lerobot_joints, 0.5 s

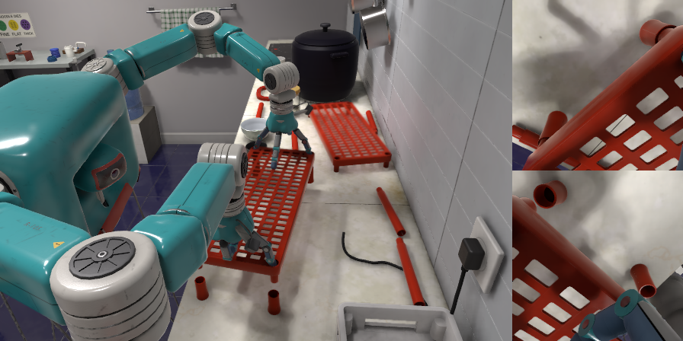R joints 85 53 -76 117 -87 84 95, 394 -156 113, -1 1 -100, -96 26 1, 126, tips 0 -75 118, -17 0 79, 0 76 121, -100 0 105. L joints 98 58 -97 93 -75 73 35, 504 247 117, -1 1 -100, 96 -26 -1, 126, tips 0 75 121, 97 0 107, 0 -76 121, -99 0 106. Torso joints 416. Base. Camera 472 -683 637, -4 85 -53, 100 1 -6
{"right_j1.pos": 84.9, "right_j2.pos": 53.5, "right_j3.pos": -75.6, "right_j4.pos": 116.6, "right_j5.pos": -87.2, "right_j6.pos": 84.0, "right_j7.pos": 95.5, "right_grip.pos": 100, "right_thumb_x.pos": 0.0, "right_thumb_y.pos": -75.3, "right_thumb_z.pos": 117.8, "right_index_x.pos": -17.2, "right_index_y.pos": 0.0, "right_index_z.pos": 79.3, "right_middle_x.pos": 0.0, "right_middle_y.pos": 75.7, "right_middle_z.pos": 121.2, "right_ring_x.pos": -100.0, "right_ring_y.pos": 0.0, "right_ring_z.pos": 104.8, "left_j1.pos": 97.7, "left_j2.pos": 57.8, "left_j3.pos": -97.4, "left_j4.pos": 92.6, "left_j5.pos": -75.0, "left_j6.pos": 73.5, "left_j7.pos": 34.8, "left_grip.pos": 100, "left_thumb_x.pos": 0.0, "left_thumb_y.pos": 75.0, "left_thumb_z.pos": 120.7, "left_index_x.pos": 96.9, "left_index_y.pos": 0.0, "left_index_z.pos": 107.3, "left_middle_x.pos": 0.0, "left_middle_y.pos": -76.1, "left_middle_z.pos": 121.0, "left_ring_x.pos": -98.5, "left_ring_y.pos": 0.0, "left_ring_z.pos": 106.3, "t1.pos": 416.0, "forward.pos": 0.0, "left.pos": 0.0, "turn_left.pos": 0.0}

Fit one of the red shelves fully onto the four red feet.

{"right_j1.pos": 83.7, "right_j2.pos": 54.9, "right_j3.pos": -76.0, "right_j4.pos": 117.5, "right_j5.pos": -88.0, "right_j6.pos": 83.5, "right_j7.pos": 94.8, "right_grip.pos": 97, "right_thumb_x.pos": 0.0, "right_thumb_y.pos": -69.1, "right_thumb_z.pos": 119.8, "right_index_x.pos": -17.2, "right_index_y.pos": 0.0, "right_index_z.pos": 79.3, "right_middle_x.pos": -0.5, "right_middle_y.pos": 67.5, "right_middle_z.pos": 124.2, "right_ring_x.pos": -100.8, "right_ring_y.pos": 0.0, "right_ring_z.pos": 103.9, "left_j1.pos": 97.2, "left_j2.pos": 56.8, "left_j3.pos": -97.5, "left_j4.pos": 93.2, "left_j5.pos": -75.7, "left_j6.pos": 72.7, "left_j7.pos": 36.3, "left_grip.pos": 98, "left_thumb_x.pos": 0.0, "left_thumb_y.pos": 71.2, "left_thumb_z.pos": 122.1, "left_index_x.pos": 98.1, "left_index_y.pos": 0.0, "left_index_z.pos": 106.0, "left_middle_x.pos": 0.0, "left_middle_y.pos": -69.1, "left_middle_z.pos": 123.0, "left_ring_x.pos": -96.9, "left_ring_y.pos": 0.0, "left_ring_z.pos": 107.9, "t1.pos": 416.0, "forward.pos": 0.0, "left.pos": 0.0, "turn_left.pos": 0.0}
